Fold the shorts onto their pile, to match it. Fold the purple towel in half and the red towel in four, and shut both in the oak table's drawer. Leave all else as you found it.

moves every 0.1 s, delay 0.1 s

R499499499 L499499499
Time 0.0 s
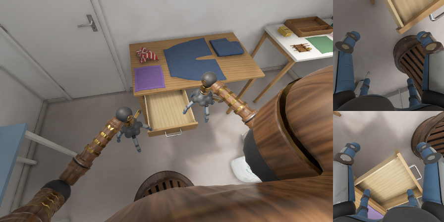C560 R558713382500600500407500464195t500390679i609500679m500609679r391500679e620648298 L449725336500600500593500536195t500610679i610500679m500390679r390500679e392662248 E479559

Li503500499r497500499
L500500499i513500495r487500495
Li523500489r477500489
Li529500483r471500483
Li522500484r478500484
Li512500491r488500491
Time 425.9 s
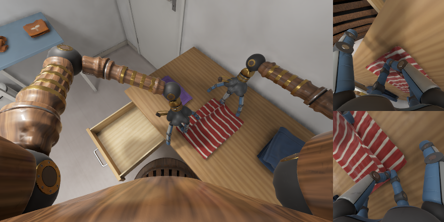C563 R590695363472593476571537560000t500500676i615500677m511506681r384500677e655607289 L526695317527591469441540569000t500505679i616500677m496493683r384500677e409596347 E500563

hold
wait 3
R499499500
hold
hold
hold
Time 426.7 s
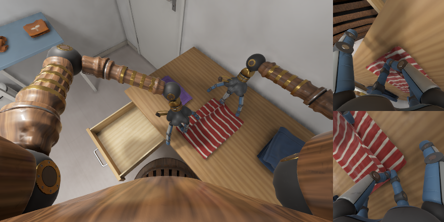C563 R590695364471593476571538560000t500500676i615500677m511506681r384500677e655607289 L526695317526592470440540570000t500505679i616500677m496493683r384500677e409596347 E500563

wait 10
R498499501 L498500501499500499500
R496500503 L497502503
R494502504499500500500e495500511 L495503505498500498500
R494503505499500501500e494500513 L493504506498500498500
R493504507499499501500 L492505507497500498500
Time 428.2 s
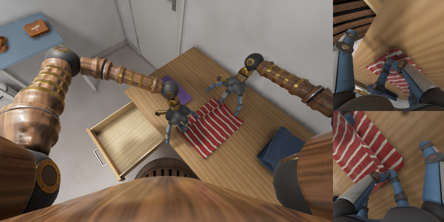C563 R588696365471592475570539560000t500500676i615500677m511506681r384500677e654607291 L524696319528590467441543568000t500505679i616500677m496493683r384500677e407597346 E500563

R492504508499499501500 L492505508497500497500
R493504507499500501500 L492505508497500497500
R493503506499500501500 L493504506497500498500
R495502504 L494503504
R497501503500500501500 L496502503499500499500
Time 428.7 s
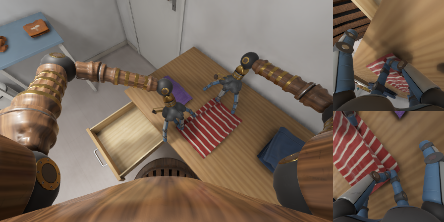C563 R585698369469591472569542559000t500500676i615500677m512506681r384500677e650609296 L521699323532587462443549566000t500505679i616500677m496493683r384500677e401601343 E500563

R498500501 L498501501
hold
L499499499
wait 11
Rm492444451 Lm504557450
Rt500524480i505500498m493450459r495500497 Lt500470476i504500498m504550459r496500498
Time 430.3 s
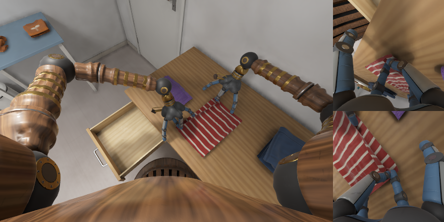C563 R585699370468591472568542559000t500500676i615500677m512506681r384500677e649609297 L520699324532587462444550566000t500505679i616500677m496493683r384500677e400602342 E500563

R498499499t500502494i518500491m490478482r484500491 Lt500492492i516500491m504521485r484500491
Rt500479508i522500487m490530512r479500488 Lt500511499i522500486m504493497r476500486
Rt500473511i523500484m486538514r479500487 Lt500518502i521500486m504485497r480500487
Rt500476510i514500489m486537515r485500489 Lt500517502i514500489m504483497r485500488
Rt500481507i509500493m487527510 Lt500508501i509500493m502488499r494500495
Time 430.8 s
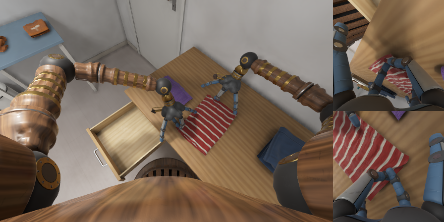C563 R584699370468591472568542559000t500499671i637500665m514494668r363500665e649609297 L520699324532587462444550566006t500515678i636500665m499489679r361500664e400602342 E500563

Rt500491503m491514505r495500496 Lt500500499i506500496m500496500r495500496
Rm497505502r497500497 Lm500500501r495500496
Lr496500496
Rt500498500r497500497 Lt500499500r497500497
R499499500t500499501 L498499500m500501500r497500497
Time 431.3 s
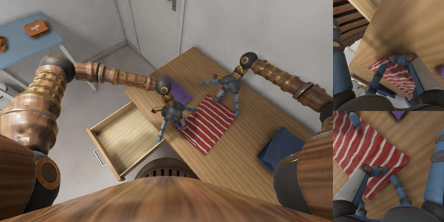C563 R584699370468591472568542559021t500481678i646500657m500521679r357500660e649609297 L520699324533587462444550566023t500521679i646500657m500478679r357500660e400602342 E500563

R498499500t500499501 Lr496500496
R498499500 L498499501
R498499500 L498500501e501498501
R498499500 L498500501r497500497
R497499500 L498499500
